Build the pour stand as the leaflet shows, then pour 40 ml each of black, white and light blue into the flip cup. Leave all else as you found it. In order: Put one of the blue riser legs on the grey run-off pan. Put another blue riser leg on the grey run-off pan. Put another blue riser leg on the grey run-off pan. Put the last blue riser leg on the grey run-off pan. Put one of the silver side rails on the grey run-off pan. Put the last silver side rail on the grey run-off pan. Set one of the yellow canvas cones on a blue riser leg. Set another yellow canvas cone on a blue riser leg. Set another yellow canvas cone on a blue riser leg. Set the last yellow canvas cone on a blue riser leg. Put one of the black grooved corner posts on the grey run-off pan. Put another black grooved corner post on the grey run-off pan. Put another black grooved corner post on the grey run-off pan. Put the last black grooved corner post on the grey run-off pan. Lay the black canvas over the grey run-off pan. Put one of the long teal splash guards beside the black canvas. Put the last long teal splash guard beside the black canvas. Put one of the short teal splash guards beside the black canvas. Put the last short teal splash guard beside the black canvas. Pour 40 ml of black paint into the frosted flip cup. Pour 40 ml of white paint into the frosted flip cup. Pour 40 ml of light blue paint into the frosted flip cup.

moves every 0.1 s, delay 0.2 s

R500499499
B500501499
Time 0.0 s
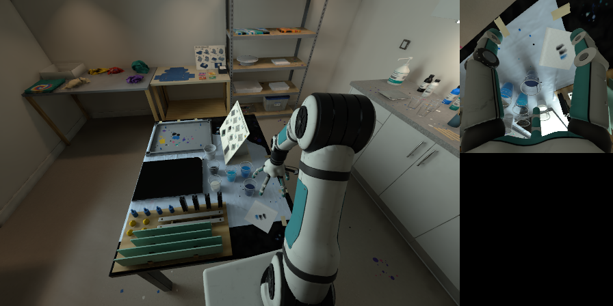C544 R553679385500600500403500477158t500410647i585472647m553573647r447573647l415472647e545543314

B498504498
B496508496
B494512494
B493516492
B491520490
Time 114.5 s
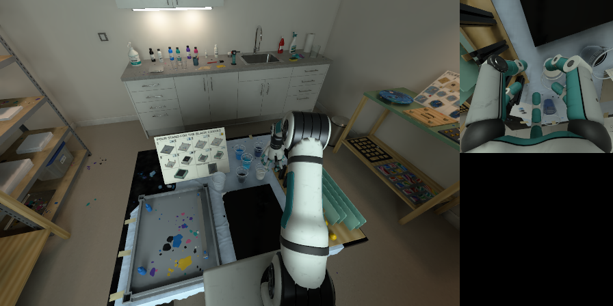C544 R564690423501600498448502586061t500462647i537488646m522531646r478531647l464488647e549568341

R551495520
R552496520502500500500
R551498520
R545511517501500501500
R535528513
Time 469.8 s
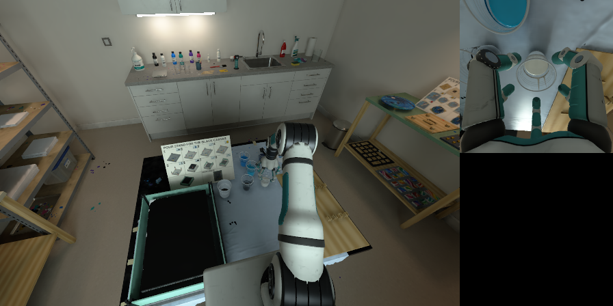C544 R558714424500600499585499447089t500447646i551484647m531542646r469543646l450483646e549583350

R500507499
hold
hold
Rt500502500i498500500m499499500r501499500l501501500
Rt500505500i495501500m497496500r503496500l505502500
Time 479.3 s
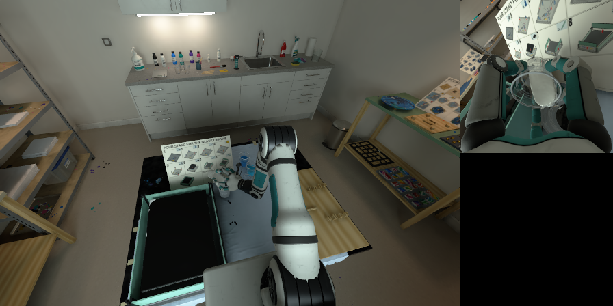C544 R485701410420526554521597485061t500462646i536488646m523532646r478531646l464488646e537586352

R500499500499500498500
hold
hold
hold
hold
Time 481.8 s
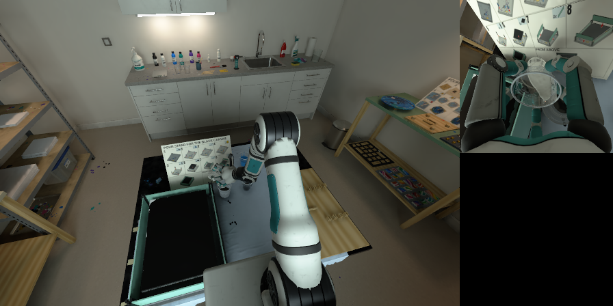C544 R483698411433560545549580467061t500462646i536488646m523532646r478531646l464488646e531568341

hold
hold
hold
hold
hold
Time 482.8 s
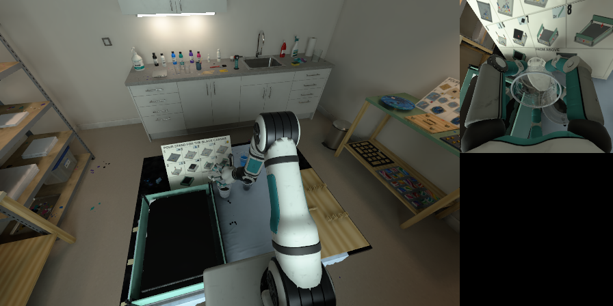C544 R483698411433560545550580467061t500462646i536488646m523532646r478531646l464488646e531568341

hold
hold
hold
hold
hold
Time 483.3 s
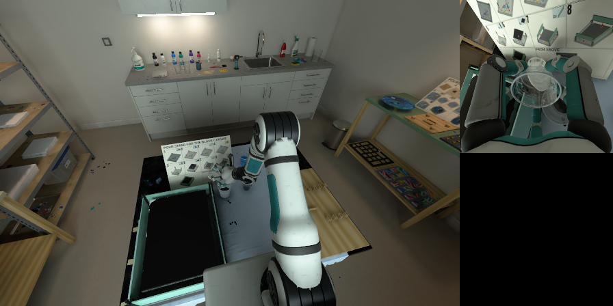C544 R483698411433560545550580467061t500462646i536488646m523532646r478531646l464488646e531568341

R500498500497500496500
R499496500494500492500
R498494500492500488500
R500493501491500486500
R507493502491500486500
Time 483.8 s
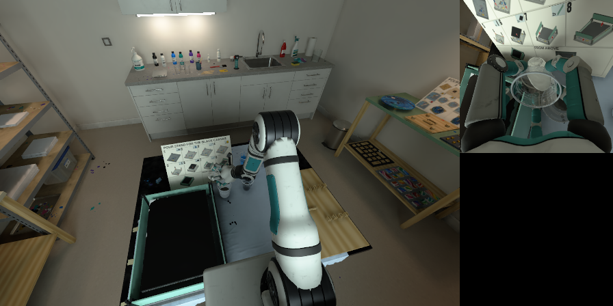C544 R483698411437565542554576463061t500462646i536488646m523532646r478531646l464488646e530566340

R515494503491500488500
R525495505492499488500
R537496507493499489500
R546497508494499489500
R551498508493499489500
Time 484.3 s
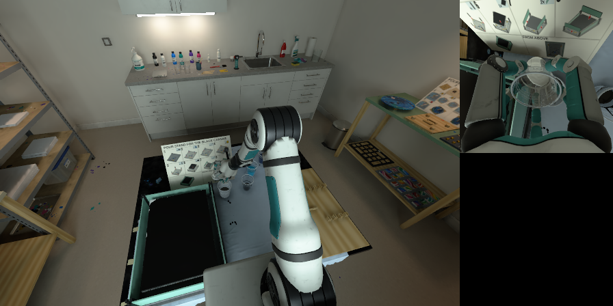C544 R489696412454584530570554454061t500462646i536488646m523532646r478531646l464488646e529561335

R552498508493499489500
R553498509493499490500
R553498508493499490500
R553498508493499489500
R552498508493499489500
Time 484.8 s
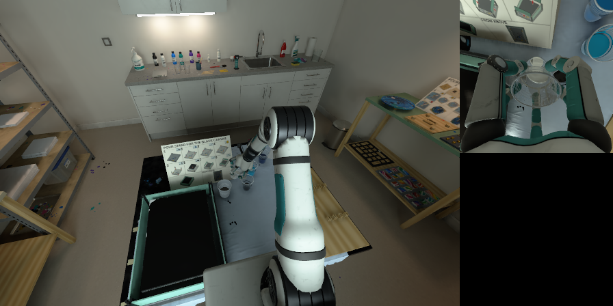C544 R515695417471594518579535450061t500462646i536488646m523532646r478531646l464488646e537561337

R552498508493499489500
R552500508493499489500
R550504508494499489500
R544513507494499490500
R531525504496499493500
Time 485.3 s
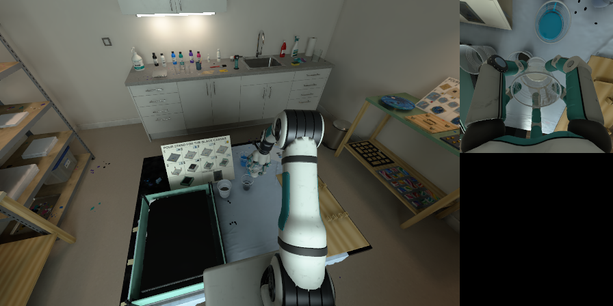C544 R543695422489599506585512448061t500462646i536488646m523532646r478531646l464488646e545567341

R517536502498500496500
R506541500
R501539498
R499531498
R499522499
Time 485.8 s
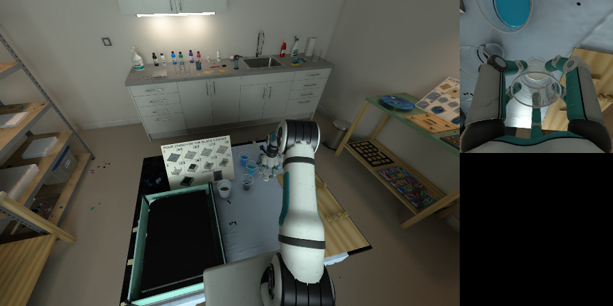C544 R558710424500600499585500448061t500462646i536488646m523532646r478531646l464488646e549580348

R500514500
R500509499
R500504498
hold
R500499499
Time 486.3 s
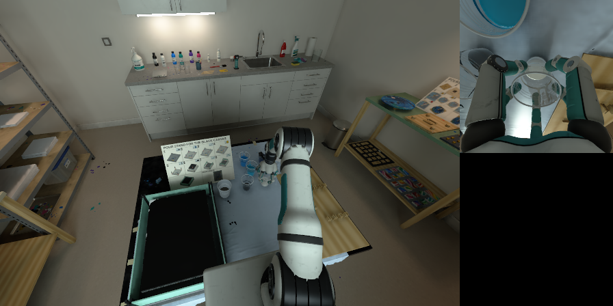C544 R558721424500600500585500448061t500462646i536488646m523532646r478531646l464488646e549587352

hold
hold
hold
hold
hold
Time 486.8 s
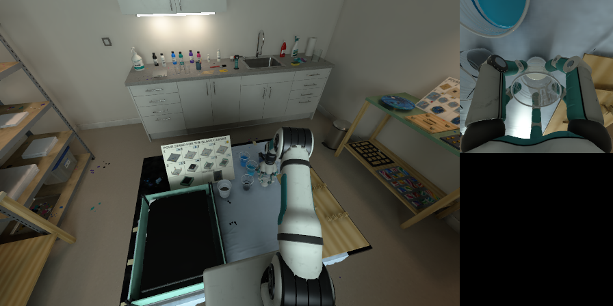C544 R558722424500600500585500448061t500462646i536488646m523532646r478531646l464488646e549588352

hold
hold
hold
Rt500503499i496502499m497496499r503496499l505501499
Rt500501500i499500500m500499500r500499500l501500500
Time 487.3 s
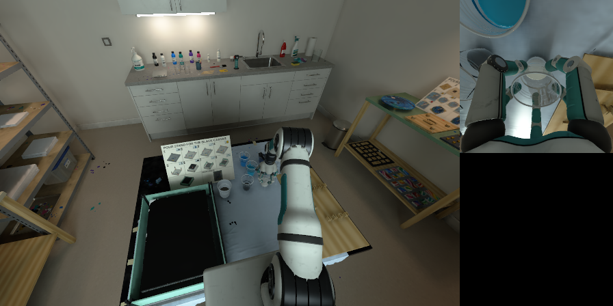C544 R558722424500600500585500448061t500462646i536488646m523532646r478531646l464488646e549588352

Rt500499500i501500500m500501500r500501500l499500500
Rm500501500r500501500
Rt500499500i501500500m500501500r499501500l499500500
Rt500499500m501501500l499500500
Rt500495500i505498500m503504500r497504500l495498500
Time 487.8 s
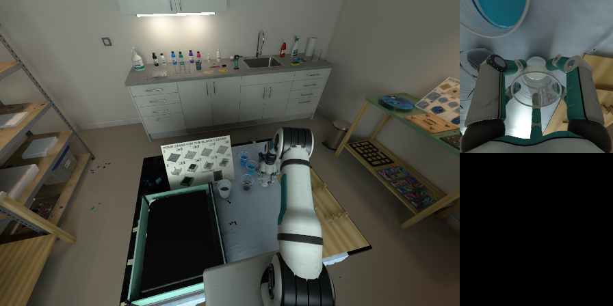C544 R558722424500600500585500448064t500460647i538488646m524533647r477532646l462488647e549587352

Rt500492500i509497500m505506500r495507500l492497500
Rt500490500i511496500m506508500r494508500l490497500
Ri507498500m504505500
Rt500496500
Rm501501500l498499500
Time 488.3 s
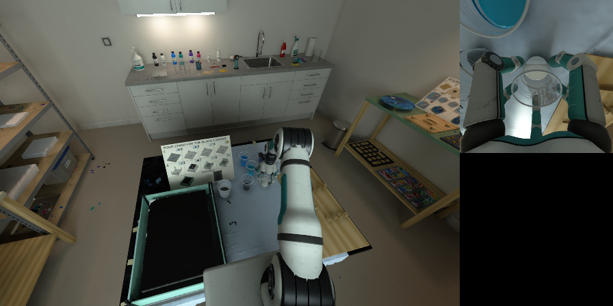C544 R558722424500600500585500448080t500452647i546485647m528539647r472539647l455485647e549588352

R500493499
R500482499
R499470500t500498500i502499500m501501500r499502500l499499500
R498461502500499500500
R491463510t500499500m501501500r499501500l499500500
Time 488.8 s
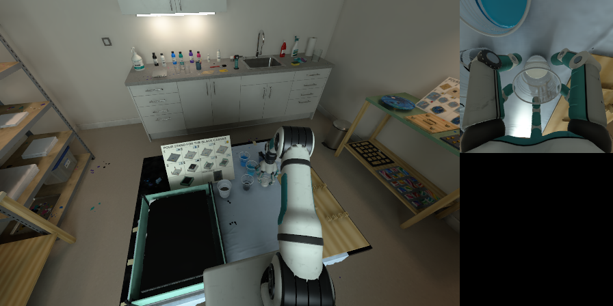C544 R558719424500600500585500448087t500449647i549484647m530542647r470541647l451484647e549585351

R479473524499498500500
R470482534499498500500
R466486537500497500500
R469491534
R474500529500498500500
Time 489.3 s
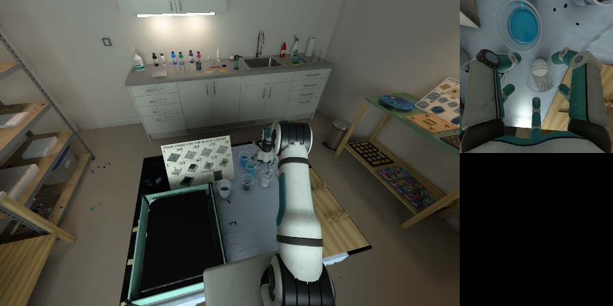C544 R550703434500600499587499450089t500447647i550483647m531542647r469543646l450484647e545582350

R482508520
R492511508
R499509501
R501505499
R501503499
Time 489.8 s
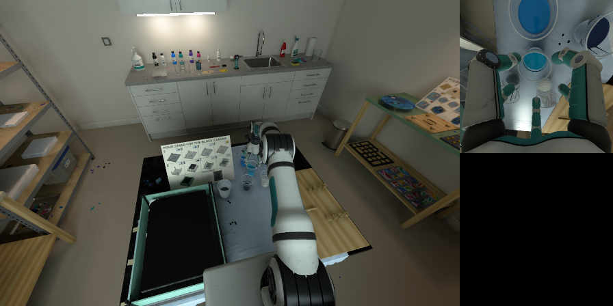C544 R538704446501600499588499453089t500447647i550483647m531542647r469543646l450484647e539596355

hold
hold
hold
R499510499501501501500
R498521499501503501500
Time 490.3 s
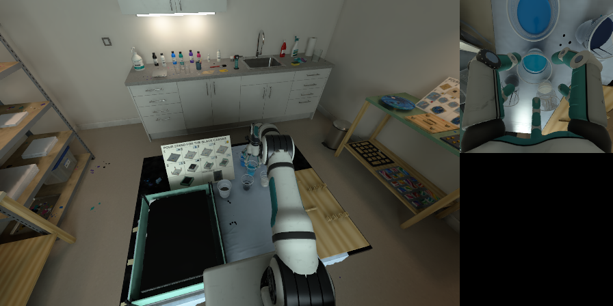C544 R538706446500600499588499453089t500447647i550483647m531542647r469543646l450484647e539597355

R498529499501503500500
R498529499501502500500
R499524498
R500515499500501500500
R500507499
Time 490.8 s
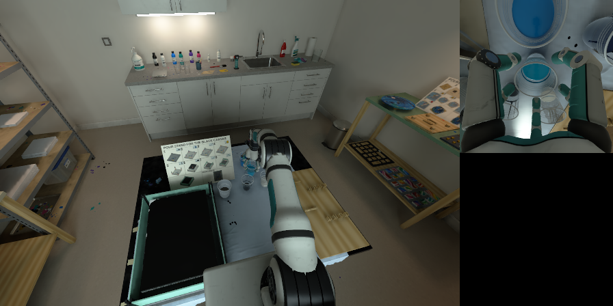C544 R537717446500600500586500450090t500447647i550483647m531542647r469543646l450484647e539604357

hold
hold
Rt500502500i498501500m499499500r501499500l502500500
Rt500505500i495502500m497496500r503496500l505501500
Rt500508500i492503500m495493500r505493500l508503500
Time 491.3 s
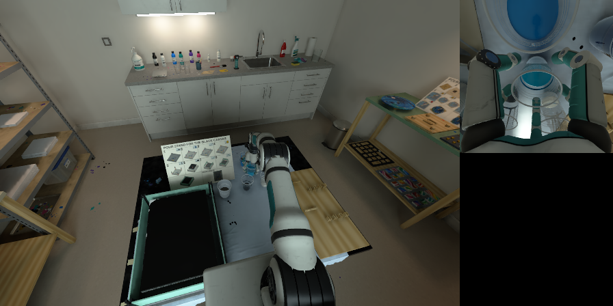C544 R537722446500600500586500449090t500447647i550483647m531542647r469543646l450484647e539608357

Rt500510500i490503500m494491500r506491500l510504500
Rt500511500i489503500m493491500r507491500l511504500
Rt500503499i496501499m498497499r502497499l504501499
Rt500506499i491503498m495493498r505493498l508502498
Rt500506498i491503497m494492497r505493497l509503497
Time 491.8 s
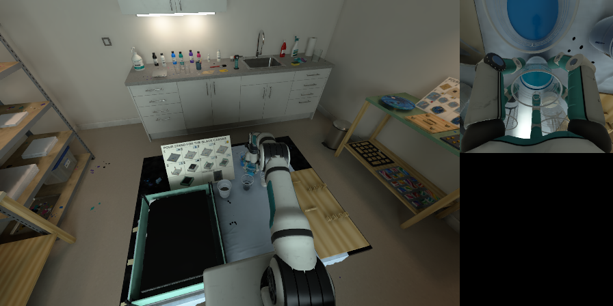C544 R537722446500600500586500449067t500459647i540487647m525534647r475534647l461487647e539608357

hold
Rr505494498
hold
Rl507502498
hold
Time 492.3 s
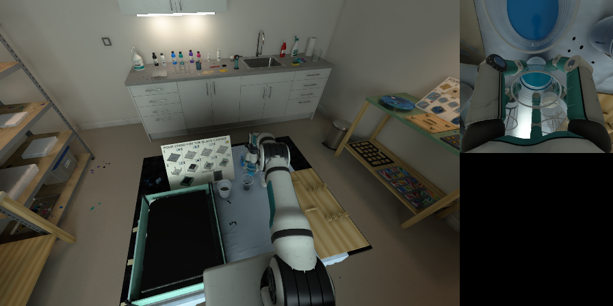C544 R537722446500600500586500449062t500461646i537488646m523532646r477531646l464488646e539608357

R501496499
R501485499
R501472500
R500461500
R499458498
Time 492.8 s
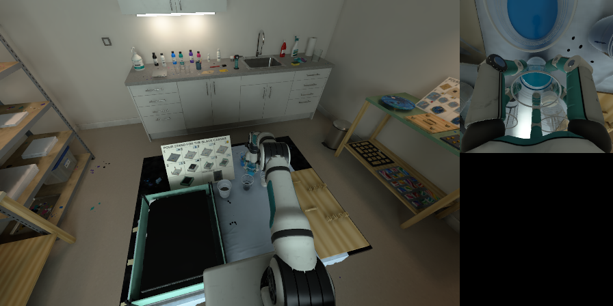C544 R537720446500600500586500449061t500461646i537488646m523531646r477531646l464488646e539606357

R495457495501500501500
R489460491502500503500
R477471483504501507500
R465483475506501510500
R459493470507501512500
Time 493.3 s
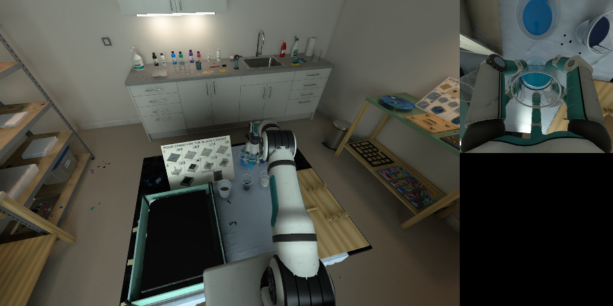C544 R535699445498600502586503449061t500461646i537488646m523531646r477531646l464488646e538589353

R458497469507501512500
R458500469507501512500
R457500470507501513500
R457500470507501513500
R458500470507501512500
